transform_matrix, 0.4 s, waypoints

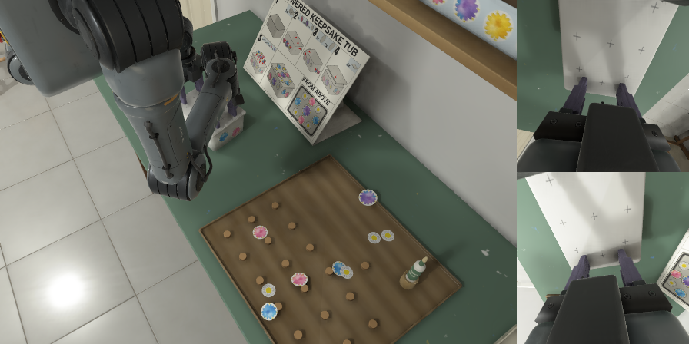R 301 27 96, 0 0 -100, 99 15 0, 55. L 277 168 96, 0 0 -100, -99 -16 0, 56. Base. Camera -90 -682 923, 34 48 -81, 80 -60 -1
right matrix: -0.155 0.988 -0.001 0.301 0.988 0.155 -0.002 0.027 -0.002 -0.001 -1.000 0.096; gripper: 0.055
left matrix: 0.157 -0.988 0.000 0.277 -0.988 -0.157 0.000 0.168 0.000 0.000 -1.000 0.096; gripper: 0.056
base: 0.000 0.000 0.000

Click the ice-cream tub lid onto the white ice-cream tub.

right matrix: -0.155 0.988 -0.001 0.301 0.988 0.155 0.000 0.026 0.000 -0.001 -1.000 0.084
left matrix: 0.157 -0.988 0.003 0.277 -0.988 -0.157 -0.001 0.167 0.002 -0.002 -1.000 0.083
